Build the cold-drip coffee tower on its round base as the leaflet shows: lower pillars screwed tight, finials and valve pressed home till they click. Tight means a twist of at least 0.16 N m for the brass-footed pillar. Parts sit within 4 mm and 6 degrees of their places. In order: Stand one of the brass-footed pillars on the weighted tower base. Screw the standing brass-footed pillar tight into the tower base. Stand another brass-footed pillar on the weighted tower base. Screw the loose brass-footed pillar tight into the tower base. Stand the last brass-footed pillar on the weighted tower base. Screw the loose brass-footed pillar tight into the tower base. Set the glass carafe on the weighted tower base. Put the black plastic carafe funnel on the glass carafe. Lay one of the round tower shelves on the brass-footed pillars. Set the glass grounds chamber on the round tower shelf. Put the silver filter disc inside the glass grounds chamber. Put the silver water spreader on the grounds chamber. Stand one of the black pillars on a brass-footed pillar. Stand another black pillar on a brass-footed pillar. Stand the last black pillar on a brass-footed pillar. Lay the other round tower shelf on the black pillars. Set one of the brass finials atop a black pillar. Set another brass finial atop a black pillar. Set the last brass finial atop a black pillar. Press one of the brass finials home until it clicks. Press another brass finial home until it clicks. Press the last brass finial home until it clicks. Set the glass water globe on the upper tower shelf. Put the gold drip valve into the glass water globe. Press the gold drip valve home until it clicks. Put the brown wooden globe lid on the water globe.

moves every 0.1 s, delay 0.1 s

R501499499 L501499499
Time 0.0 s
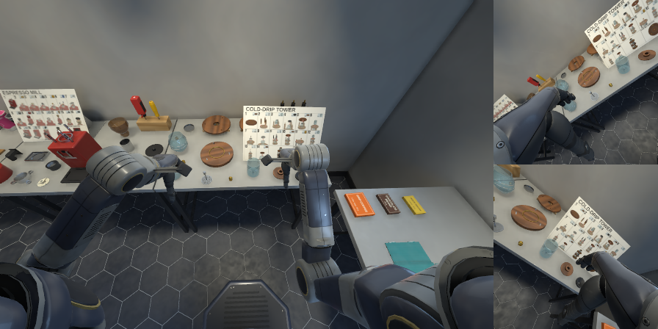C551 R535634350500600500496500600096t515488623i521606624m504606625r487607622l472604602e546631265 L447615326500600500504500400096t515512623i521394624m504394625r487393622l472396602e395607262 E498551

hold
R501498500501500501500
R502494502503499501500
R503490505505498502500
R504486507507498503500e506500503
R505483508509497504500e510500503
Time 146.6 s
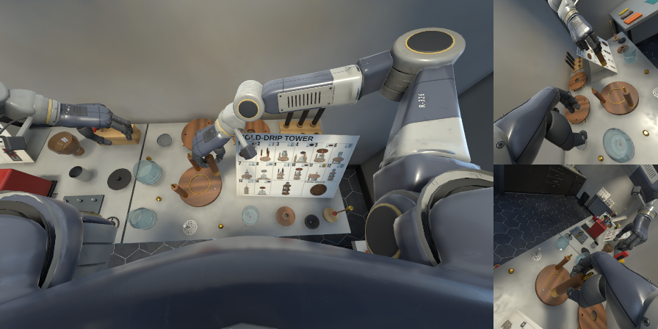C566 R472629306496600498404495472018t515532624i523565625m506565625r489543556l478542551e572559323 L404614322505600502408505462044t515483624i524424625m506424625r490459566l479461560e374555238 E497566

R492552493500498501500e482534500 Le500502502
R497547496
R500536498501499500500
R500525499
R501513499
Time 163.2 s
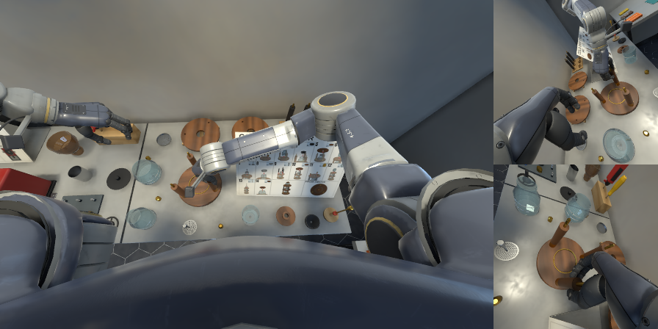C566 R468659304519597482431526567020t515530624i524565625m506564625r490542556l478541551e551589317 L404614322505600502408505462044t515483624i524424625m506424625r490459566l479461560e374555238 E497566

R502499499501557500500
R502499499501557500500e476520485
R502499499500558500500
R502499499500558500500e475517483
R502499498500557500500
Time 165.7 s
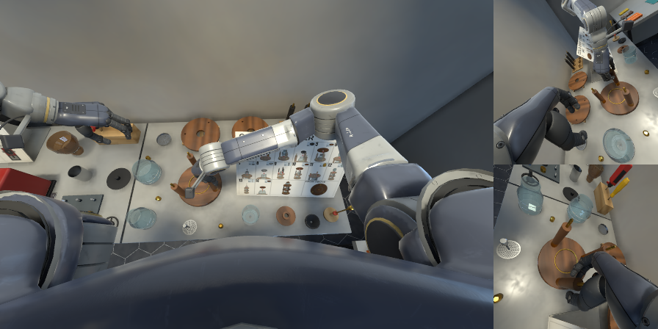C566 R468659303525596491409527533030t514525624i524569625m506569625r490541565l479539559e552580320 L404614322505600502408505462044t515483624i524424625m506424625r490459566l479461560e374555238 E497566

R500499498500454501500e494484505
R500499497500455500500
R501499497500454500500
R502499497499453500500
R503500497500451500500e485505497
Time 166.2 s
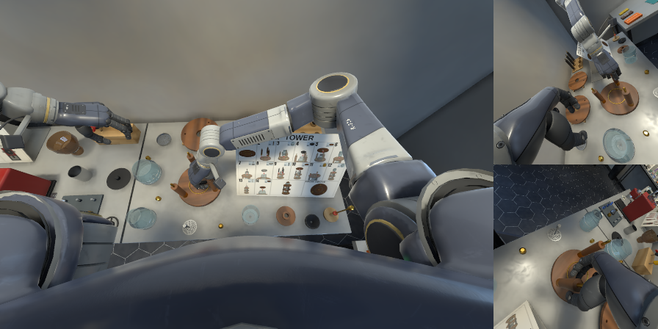C566 R468659303523596513417527452030t514524624i524569625m506570625r490541566l479539559e548578321 L404614322505600502408505462044t515483624i524424625m506424625r490459566l479461560e374555238 E497566

R503500497500446500500
R503499498500443500500e474500496
R503499498499443500500
R503499500500443500500e471496494
R504500500500443500500
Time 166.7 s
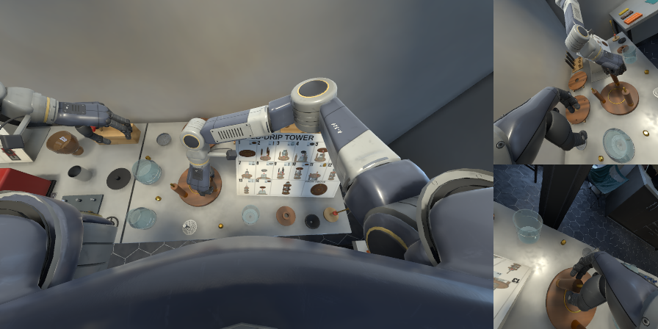C566 R468659303501597526498526403030t514524624i524569625m506570625r490541566l479539559e535577319 L404614322505600502408505462044t515483624i524424625m506424625r490459566l479461560e374555238 E497566

R504500500500443500500e473493493
R503500500500443500500e475490494
R502499502500443500500
R502499502500443500500e482489495
R502499501500454500500
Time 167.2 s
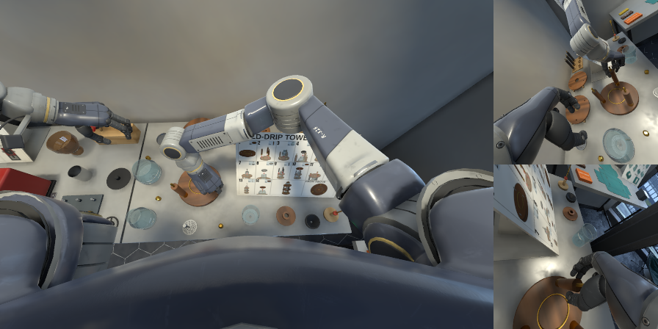C566 R468659303477597513584526452030t514524624i524569625m506570625r490541566l479539559e524573316 L405614322505600502408505462044t515483624i524424625m506424625r490459566l479461560e374555238 E497566

R501499500500477500500
hold
R501500499501500500500
hold
hold
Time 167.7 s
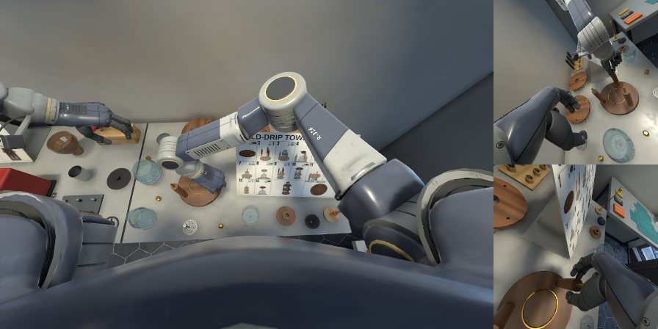C566 R468659303475597505595526481030t514524624i524569625m506570625r490541566l479539559e522572315 L405614322505600502408505462044t515483624i524424625m506424625r490459566l479461560e374555238 E497566

hold
hold
R502500498
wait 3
Rt501505500i500497501m500495500
R501499500500501500500
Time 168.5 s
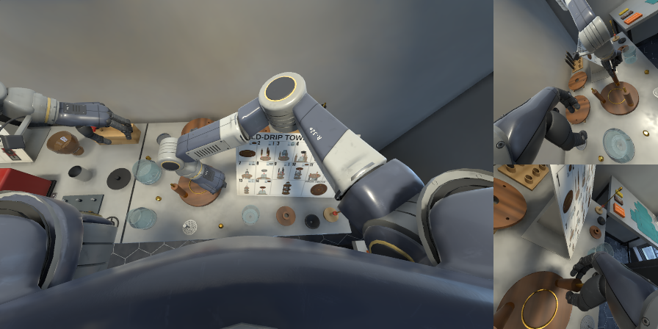C566 R469659303475597506595526481030t514525624i524569625m506569625r490541566l479539559e522572316 L405614322505600502408505462044t515483624i524424625m506424625r490459566l479461560e374555238 E497566

R501499500500502500500t500505500i500496500m500495500
R501500499500503500500t500502499i500499499m500500499
R501500498500506500500t501506498i499498499m500499499r500500499l500500499
R501499498500512500500t501510497i499497499m500497498r500500497l501500497
R501499498500529500500t501511497i499496499e504504501
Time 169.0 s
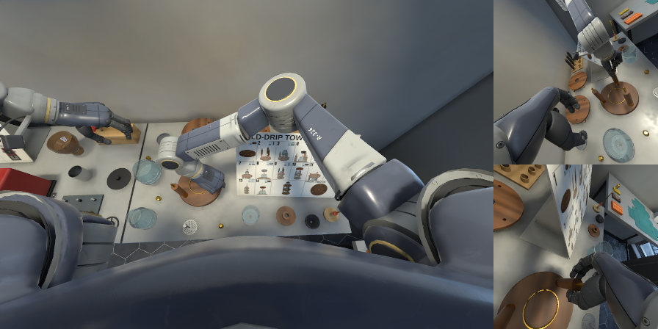C566 R468659303475597507593526473022t515528624i524565625m506565625r490541566l479539559e523573315 L405614322505600502408505462044t515483624i524424625m506424625r490459566l479461560e375555238 E497566

R501499497500547500500i500495499m500497499r500500497
R500499497500556501500t502511498r500500497l501500498e518510505
R500499497500557501500t503510498l500500498
R500499498500557500500r500500497l500500498e524508506
R500499498500557500500t504511497r500500497l500500498
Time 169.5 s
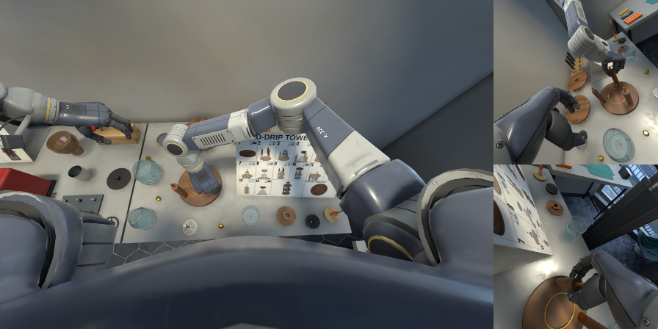C566 R468659303490597524536526411020t513529624i524564625m506563624r490540561l479539555e532577318 L405614322505600502408505462044t515483624i524424625m506424625r490459566l479461560e375555238 E497566

R500499498500558500500e528505506
R500499499500558501500r500501497l500501498
R500499499500556501500e527499505
R500499499500555500500
R500499499500552500500e518494504
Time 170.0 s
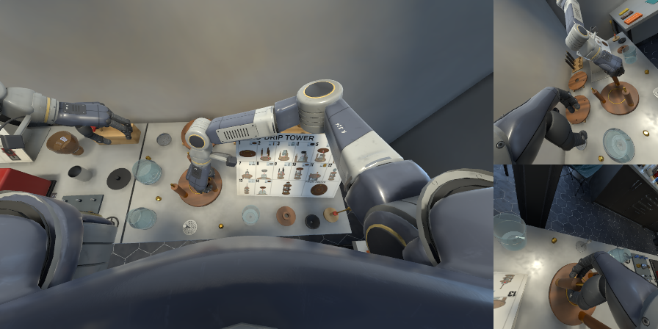C566 R468659303517597520440526425020t513529624i524564625m506564624r490541557l479540552e546578320 L405614322505600502408505462044t515483624i524424625m506424625r490459566l479461560e374555238 E497566

R501499499500548500500t505510498i499496499m500496499r499501499l500501499
R501499499500546500500e512500501
R501499499501546500500
R501499499501546500500
R501499499500547501500
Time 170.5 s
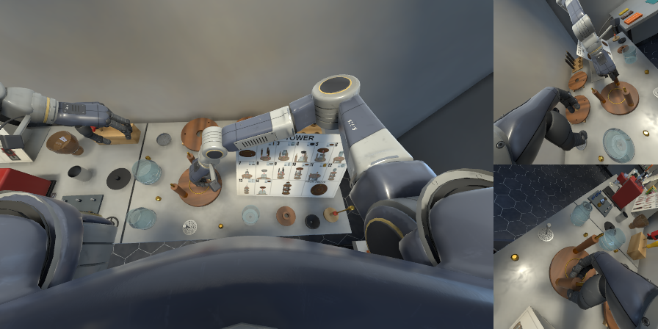C566 R468659304527596500404527500020t514530624i524565625m506564624r490542557l478541551e552578321 L404614322505600502408505462044t515483624i524424625m506424625r490459566l479461560e374555238 E497566

R502499499500549501500
R502499499500552500500e493519492
R501499499500555500500
R502499499501556500500e482521489
R502499499501557500500i499494498r500501499
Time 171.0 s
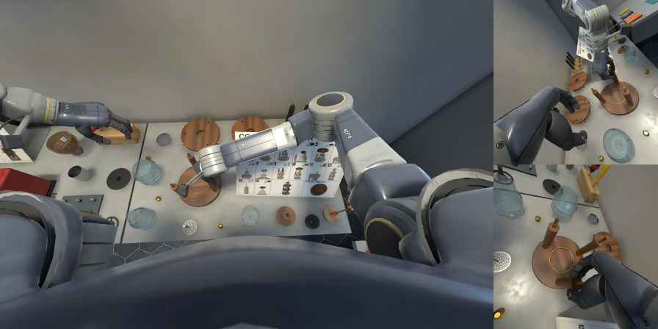C566 R468659304514597478445526579020t515530624i524565625m506564625r490542557l478541551e549589316 L404614322505600502408505462044t515483624i524424625m506424625r490459566l479461560e374555238 E497566

R502499499500557500500e476521485
R502499499500557500500
R502499498500557500500e475518483
R502499498500557500500
R502499498500543499500
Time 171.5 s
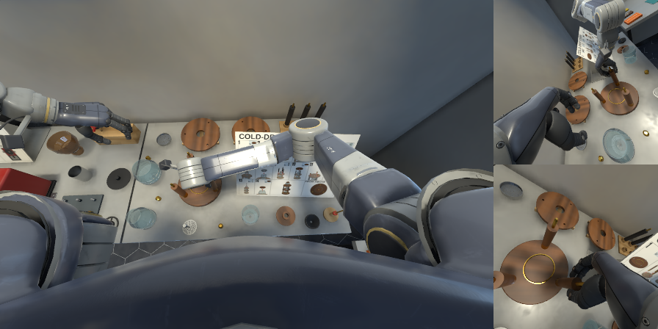C566 R468659304488596477543526586020t515530624i524565625m506564625r490543556l478541551e538600308 L404614322505600502408505462044t515483624i524424625m506424625r490459566l479461560e374555239 E497566

R501499499500520499500
hold
hold
R501499500500499501500t503507498i499496499m500498499
R501499500500497501500t501502500i500499500m500499500e500496503
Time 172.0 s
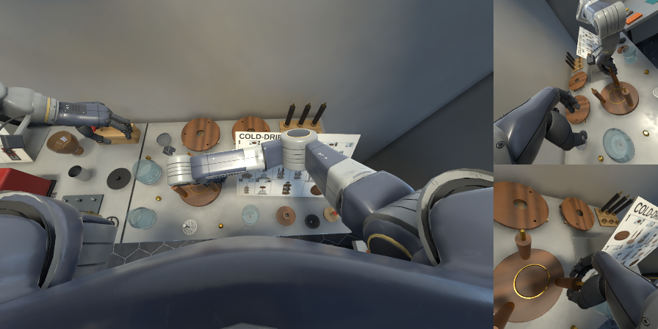C566 R468659303483597481565526571020t515530624i524565625m507564625r490543556l478541551e536602306 L404614322505600502408505462044t515483624i524424625m506424625r490459566l479461560e374555239 E497566

R500499500501494500500t500499500i500501500m500501500
R500499500500487500500t500498500i500502500m500503500
R499499500500470500500t500497500i500504500m500504500
R499499500500453500500e517485516
R499499500500445500500t500497500i500502500r500499501l500499501
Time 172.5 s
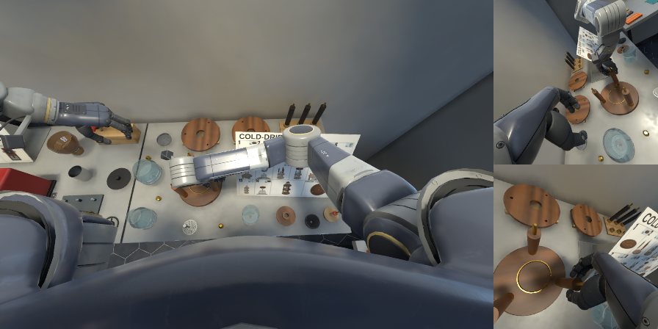C566 R468659304490597476537526589026t515527625i524568625m506567625r490543556l478541551e540598310 L404614322505600502408505462044t515483624i524424625m506424625r490459566l479461560e374555239 E497566

R499499499500443500500m500501500r500497503l501498503e522480517
R499499498500443500500m500501500r500498506l501498505
R499500498500443500500r500499504e520477514
R499500497499443500500m500501501r500500503
R499499497499444500500r500500502l500500502e512475512
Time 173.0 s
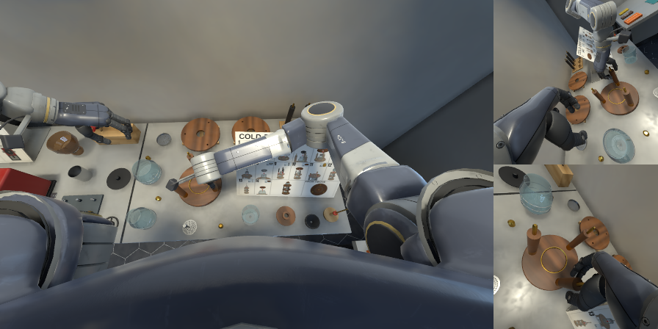C566 R468659304517597480440526575030t515524624i524569625m506568625r490540561l479539556e550586318 L404614322505600502408505462044t515483624i524424625m506424625r490459566l479461560e374555238 E497566

R499499497500447501500r500500502e505474511
R500499497500451501500r500500502l500500502e499472510
R501499497499454501500r500500502
R500499497499456500500r500500502l500500502
R500499497500456500500r500500502
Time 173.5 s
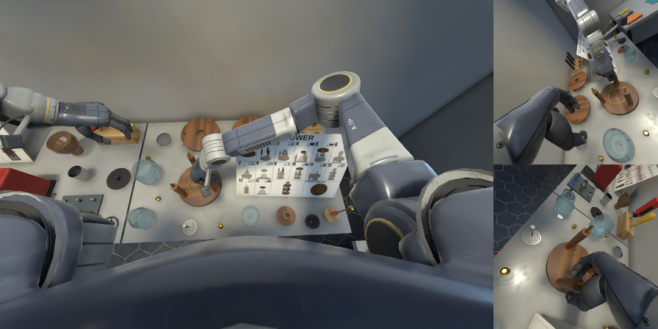C566 R468659303526596501404526495030t515524624i524569625m507569626r490540564l478539558e550575322 L404614322505600502408505462044t515483624i524424625m506424625r490459566l479461560e374555238 E497566

R501499497500454501500
R502499497500453501500e489507497
R503499498500450500500
R503500498500446500500e477504496
R503500497500443500500
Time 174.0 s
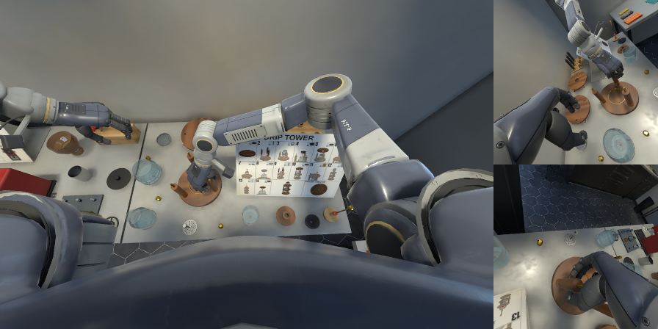C566 R468659303515596521444526422030t515524624i524569625m507569626r490540566l478539559e543578320 L404614322505600502408505462044t515483624i524424625m506424625r490459566l479461560e374555238 E497566

R503499498500443500500e471497495
R504499499500443500500
R504499500500443500500e471495493
R503500500500443500500e473492493
R503500501500443500500
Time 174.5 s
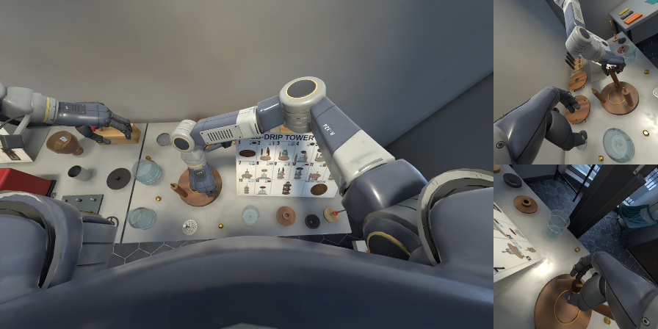C566 R468659303489597523542526413030t515524624i524569625m507569626r490540566l478539559e529575317 L404614322505600502408505462044t515483624i524424625m506424625r490459566l479461560e374555238 E497566

R503499502500443500500e479491494
R502499502501444500500
R502499501501458500500
R502500499500481500500
R501500499500496500500
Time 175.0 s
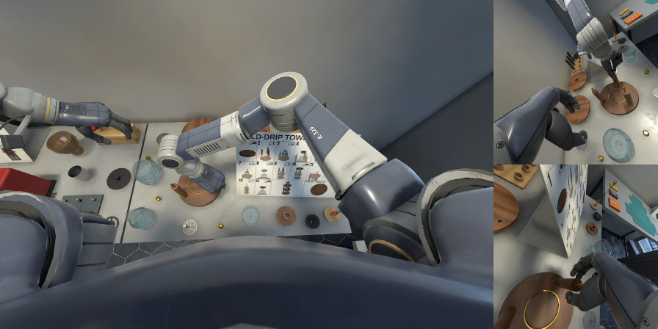C566 R469659303475597506594526477030t515524624i524569625m507569626r490540566l478539559e523572316 L405614322505600502408505462044t515483624i524424625m506424625r490459566l479461560e374555238 E497566

R501500499
Rt500501500m500498500
Rt500506500i500496501m500494500
R501500499500501500500
R501500499500502500500t500505500i500495500
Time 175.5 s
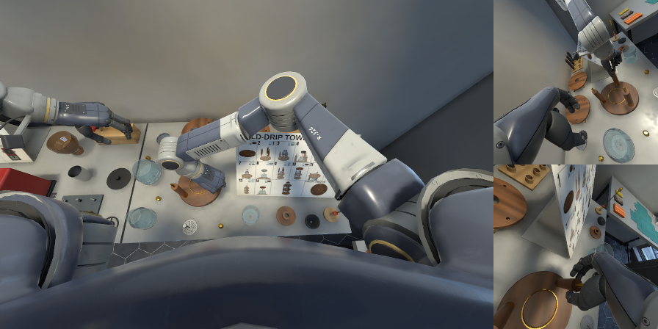C566 R469659303475597505595526480024t515527625i524566626m507565626r490540566l478539559e522572316 L405614322505600502408505462044t515483624i524424625m506424625r490459566l479461560e374555238 E497566

R501500499500502500500t500503499i499499499m500499499e499497500
R501499499500504500500t501507498i499498499m500498499r500500499l501500499
R501499499500508500500t501511497i499497499m500496498r500500497l501500497
R501499498500522500500t501511497
R501499497500541500500t501512497i499495499m499494498r500500497e509508502
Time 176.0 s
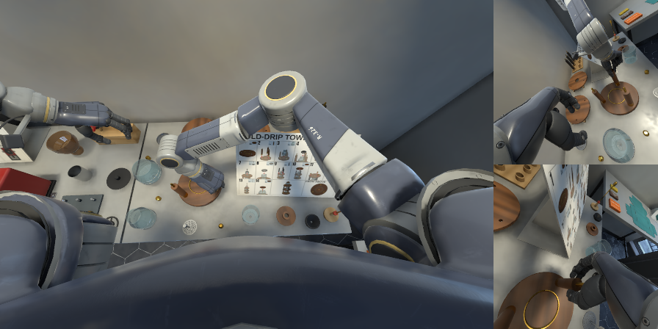C566 R469659303476597510590526464021t514529624i523564625m507564625r490540563l479539557e523572316 L405614322505600502408505462044t515483624i524424625m506424625r490459566l479461560e375555238 E497566

R500499497500553500500r500500497l501501497
R500499497500557501500t502511497e519508506
R499499497501557501500r500500497
R499499498501557500500t503512497r500501497l500500498e525507506
R499499499500557501500
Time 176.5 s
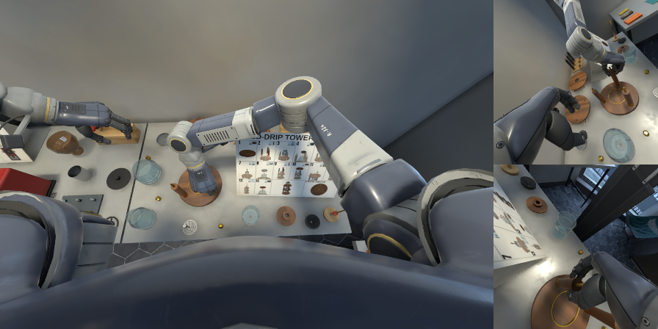C566 R468659303497597526514526405020t514529624i523563625m506563625r490540559l479540554e534577318 L405614322505600502408505462044t515483624i524424625m506424625r490459566l479461560e374555238 E497566

R499499499500557501500r500501497l500500498e529503506
R499499499500556501500
R500499500501555500500e524496505
R500499500501552500500r499501499l500501499
R500499500500549501500e514491504
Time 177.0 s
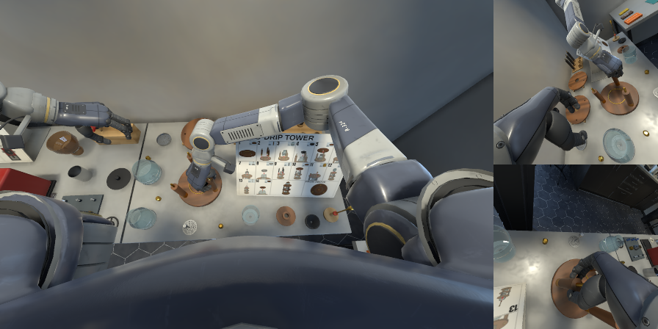C566 R468659303521596516425527439020t514529624i523564625m506563625r490541557l479540552e547577321 L405614322505600502408505462044t515483624i524424625m506424625r490459566l479461560e374555238 E497566

R501499500500546501500e512496502
R501499500501544500500
R501499500501544500500
R501499500501545500500
R502499500501547500500
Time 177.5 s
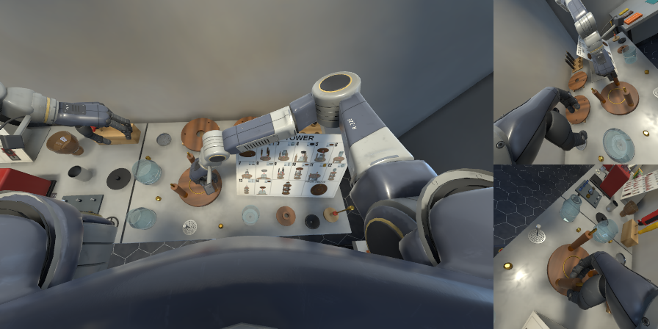C566 R468659303526597495405526517020t514529624i523564625m506563625r490542556l478541551e552577321 L404614322505600502408505462044t515483624i524424625m506424625r490459566l479461560e374555238 E497566

R502499500501549500500e497518494
R502499500500553500500
R503499500500556499500e486522490
R503499499501556499500
R503499499501556499500e477521487
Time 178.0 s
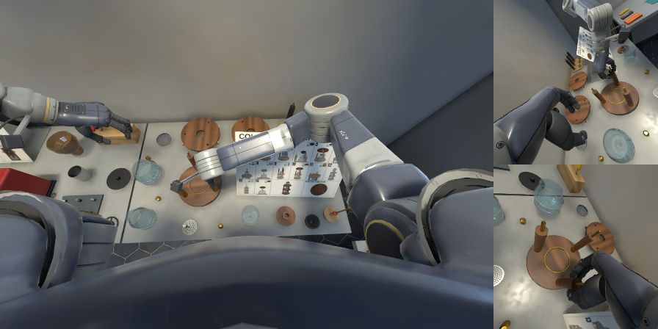C566 R468659304510596476463526589020t515529624i523564625m506564625r490542556l478541551e547589316 L404614322505600502408505462044t515483624i524424625m506424625r490459566l479461560e374555238 E497566

R503499499500557500500
R503499498500557500500e476519484
R503499498500557499500
R503499498500551499500t502511497i500494498r500501499l500501500e479514485
R502499498500531499500
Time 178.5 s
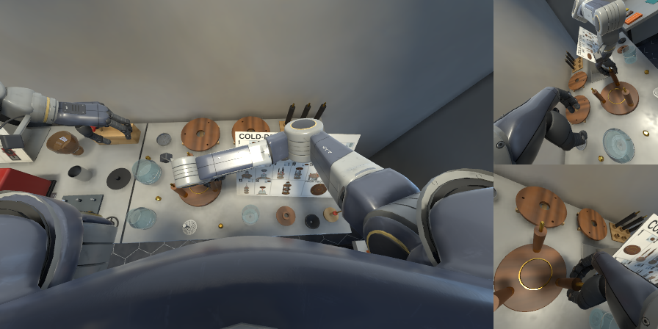C566 R468659304484596479558526577020t515529624i523564625m506563625r490542556l478541551e536599308 L404614322505600502408505462044t515483624i524424625m506424625r490459566l479461560e374555238 E497566

hold
R501498499500501500500
hold
Rt501508498i499496499m500496499
R501499499500499500500t500502500i500499500m500499500
R501499500500497500500t500499500i500501500m500501500
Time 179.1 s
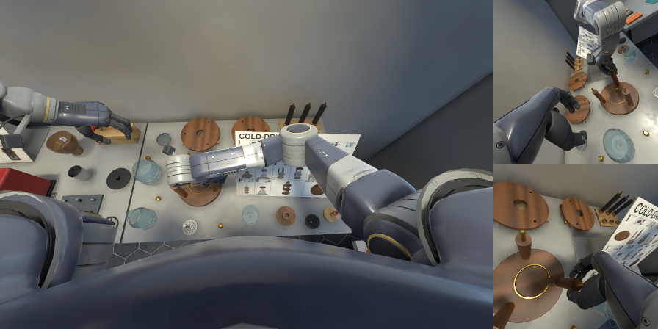C566 R468659303483597481565526571020t515529624i524564625m506563625r490543556l478542551e535599307 L404614322505600502408505462044t515483624i524424625m506424625r490459566l479461560e374555238 E497566

R501499500500493501500t500498500i500502500m500503500
R500499500500485501500t500497500i500503500m500504500
R499499500500467500500t500497500i500503500m500504500e510489510
R499499500500451500500m500503500r500499501l500499501
R499499500500444500500i500502500m500502500r500497503l500500503e521480517
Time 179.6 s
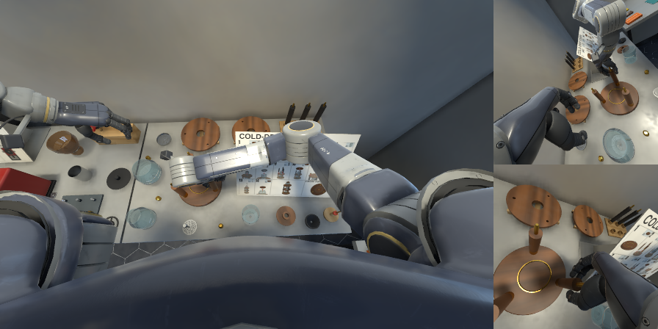C566 R468659304491597476534526590027t514525625i524567625m506567625r490543556l478542551e540596311 L405614322505600502408505462044t515483624i524424625m506424625r490459566l479461560e374555239 E497566

R499500499500442500500r500498506l500499504
R499500498500442500500l501498506e521478515
R499499497500442500500t501500500m501501500r500500503
R499499497500442500500r500500502l501500502e515475512
R499499497500443501500r500500502l500500502
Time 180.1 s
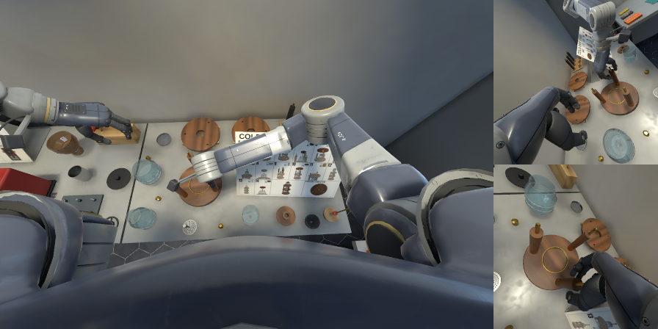C566 R468659303518596481436526572030t515525625i524569625m506569625r490540562l478539557e550583319 L404614322505600502408505462044t515483624i524424625m506424625r490459566l479461560e374555238 E497566

R500499497499448501500e503472510
R500499497499453500500r500500502
R500499498500456500500r500500502e495483505
R500499497500457501500r500500502l501499501
R501499497499457501500
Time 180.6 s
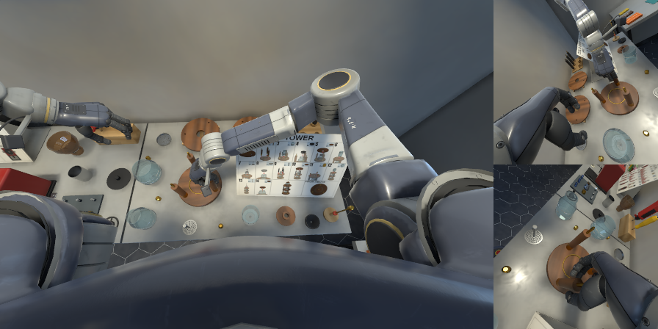C566 R468659303527596500404527500030t515525625i524569625m507570625r490540564l478540559e550574322 L404614322505600502408505462044t515483624i524424625m506424625r490459566l479461560e374555238 E497566

R502499497499456500500
R502500497500454500500e488507497
R502500497500451500500
R503499498500447500500e479506495
R504499498500443500500
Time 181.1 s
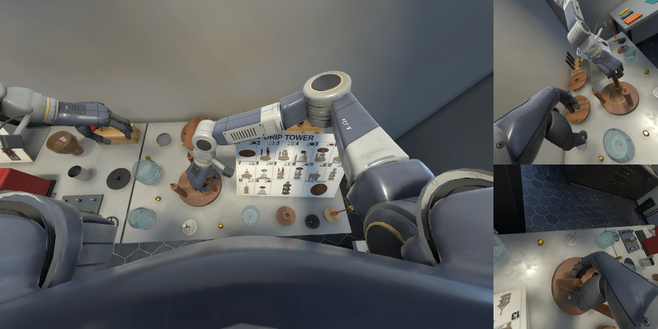C566 R468659303518596520437526427030t515525625i524569625m507570625r490540566l479539560e545576321 L404614322505600502408505462044t515483624i524424625m506424625r490459566l479461560e374555238 E497566

R504500498500442501500e471500494
R504500499500442500500e470495494
R503499500500441500500e470493493
R503499500500450500500
R502499500500473500500
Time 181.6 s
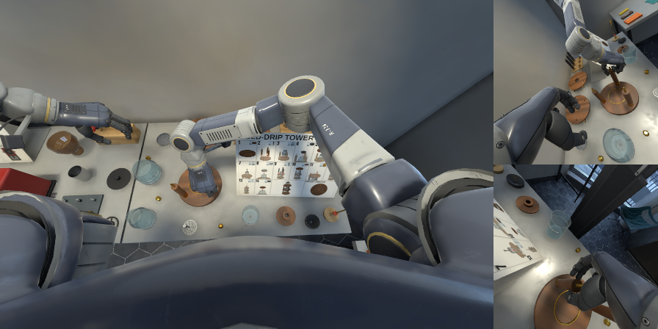C566 R468659303491597524535526410030t515525625i524569625m507570625r490540566l479539560e531575318 L404614322505600502408505462044t515483624i524424625m506424625r490459566l479461560e374555238 E497566

hold
hold
R501500499t500503500i499498500m500497500
R501501499500501500500t500506500i499495500m500495500
R501500499500502500500m500495500
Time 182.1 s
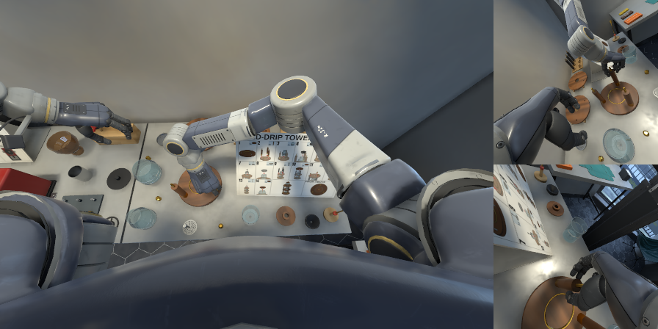C566 R468659303485597521555526421029t515525625i524569625m507569625r490540566l479539560e528575317 L405614322505600502408505462044t515483624i524424625m506424625r490459566l479461560e374555238 E497566

R501499499500503500500t500500499i500495500m500495500
R501499498500506500500t500504498i500500499m500499499l500500499
R501500498501512500500t501509497i500499499m500498498r500501498l500500498e503501501
R500500499501530500500t501513497i500498499m499498498r500500497l501500497e511500504
R499499498500548501500m499497499
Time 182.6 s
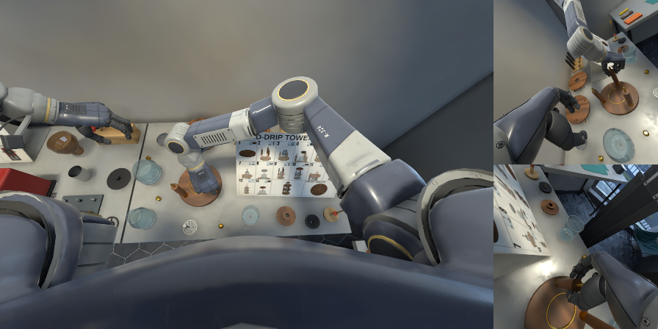C566 R468659303489597524541526413022t515528624i523564625m507564624r490541565l478539559e531575318 L405614322505600502408505462044t515483624i524424625m506424625r490459566l479461560e374555238 E497566

R499499498500557501500t502510498i499497499r500500497l501501497e528504507
R499499499500559500500i499496499m500496499r500500497
R499499499500558500500t503510498l501500498e527500505
R499499499500556501500r500500497l500500498
R500499500500552501500l500500498e520492505
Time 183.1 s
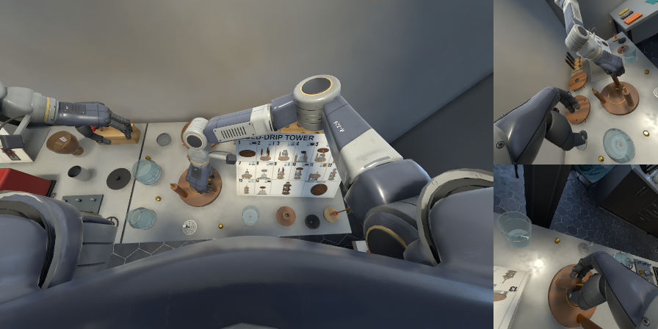C566 R468659303515596522445526421020t514529624i524564625m506564625r490540561l479539555e545576321 L405614322505600502408505462044t515483624i524424625m506424625r490459566l479461560e374555238 E497566

R500499500500548501500r500501497l500500498
R500499500500545500500l500501498
R501499500500544500500e507501500
R501499500500544501500t503509498r500501498
R501500500501545501500
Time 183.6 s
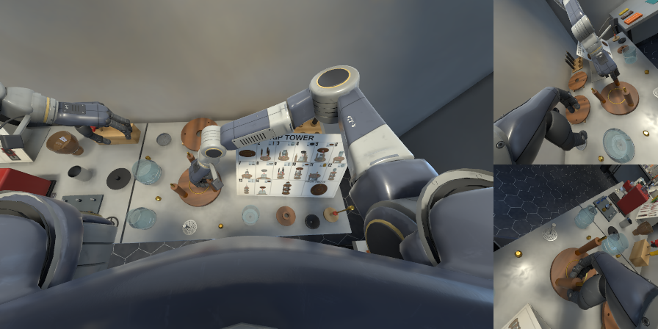C566 R468659303526597502404526491020t514530624i524564625m506564625r490541558l478540552e551575322 L404614322505600502408505462044t515483624i524424625m506424625r490459566l479461560e374555238 E497566

R501500500501545500500r500501499l500501499e499511497
R501499500500547500500
R502499500500552500500i499495499r499502499l500501499e492519493
R502499500500557500500
R502499500501559500500e482524488
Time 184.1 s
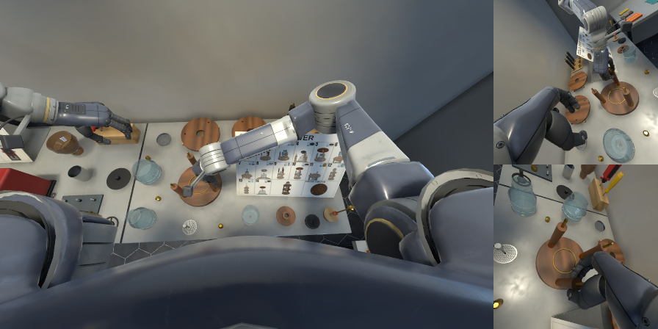C566 R468659304518597481434526570020t514530624i524565625m506564625r490543556l478542551e549584319 L404614322505600502408505462044t515483624i524424625m506424625r490459566l479461560e374555238 E497566

R503499500501559500500
R503499499500559500500e477521486
R503499499500559500500
R503499499500558499500e476518483
R504500498500553499500
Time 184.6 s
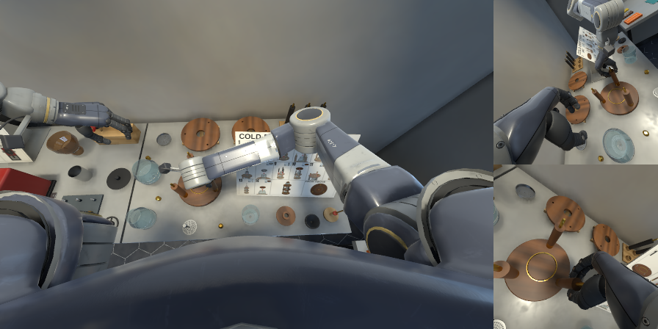C566 R468659304490597476533526591020t514529624i524564625m506565625r490543556l478542551e538596311 L404614322505600502408505462044t515483624i524424625m506424625r490459566l479461560e374555238 E497566

R503500498500532499500t505509497
R502500498500511500500
hold
hold
Rt503507499i499497499m500497499
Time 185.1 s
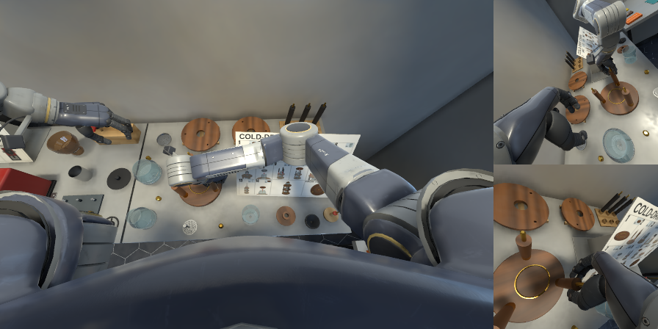C566 R468659304482597481565526571020t514529624i524564625m506564624r490543556l478542551e535599308 L405614322505600502408505462044t515483624i524424625m506424625r490459566l479461560e374555239 E497566

Rt501502500i500499500m500499500
Rt500499500i500501500m500501500
Rt500498500i500502500m500503500
R501499499500500500500t500497500i500504500m500504500
Rt500497500m500504500
Ri500503500
Rt501498500i500502500m500502500r500499502l500499501
Rr500498506l501498505
